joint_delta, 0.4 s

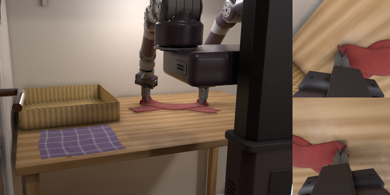R joints -6 75 15 50 0 36 -6, 589 -137 18, 7 0 -100, 20 -98 1, 5. L joints -6 87 3 41 1 33 -40, 667 122 28, 28 -4 -96, -69 -70 -17, 4. Torso joints 777. Base. Camera -761 492 379, 94 -25 -23, -25 -97 1

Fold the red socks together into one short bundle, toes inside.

R496491502506499501507501 L499498502503499497502496 B500500500
